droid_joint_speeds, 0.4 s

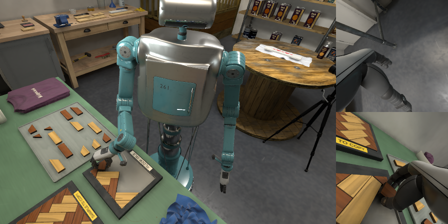R joints 7 8 -24 97 -37 -102 91, 392 -281 845, 3 -14 -99, 27 -95 15, 32, tips 15 23 124, 24 70 125, 7 70 126. L joints -15 14 0 55 1 -20 -1, 152 391 576, -34 24 -91, -94 -1 34, 96, tips 15 12 123, 21 -106 124, 4 -106 125. Torso joints 415. Base. Camera 835 100 1680, -74 -12 -66, -22 97 7

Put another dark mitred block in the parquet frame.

[0.01, -0.04, -0.12, -0.20, -0.21, 0.04, 0.15, 0.82, 0.000, 0.000, 0.000, 0.000, 0.000, 0.000, 0.000, 0.000, 0.000, 0.00, 0.00, 0.00, 0.00, 0.00, 0.00, 0.00, 0.00, 0.000, 0.000, 0.000, 0.000, 0.000, 0.000, 0.000, 0.000, 0.000, 0.000, 0.000, 0.000, 0.000]
